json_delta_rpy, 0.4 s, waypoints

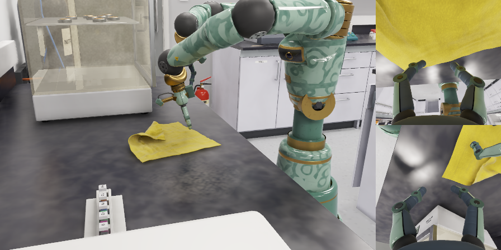R 396 59 121, 0 0 -100, 58 82 -1, 34, tips 0 -23 96, 0 22 97. L 393 172 44, -25 -10 -96, 14 -99 7, 34, tips 0 22 96, 0 -23 97. Camera 397 1079 355, 0 -94 -33, -100 0 0

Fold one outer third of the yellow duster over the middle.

{"right": {"position": {"x": 24.2, "y": 13.6, "z": -38.3}, "rotation": {"roll": 0.2, "pitch": -0.3, "yaw": -10.0}, "grip": 0.42, "thumb": {"thumb_x": 0.0, "thumb_y": -0.2, "thumb_z": 0.0}, "index": {"index_x": 0.0, "index_y": 0.3, "index_z": 0.0}}, "left": {"position": {"x": -23.1, "y": 28.1, "z": 15.4}, "rotation": {"roll": 0.2, "pitch": -6.8, "yaw": -27.4}, "thumb": {"thumb_x": 0.0, "thumb_y": 0.1, "thumb_z": 0.0}, "index": {"index_x": 0.0, "index_y": 0.3, "index_z": 0.0}}}
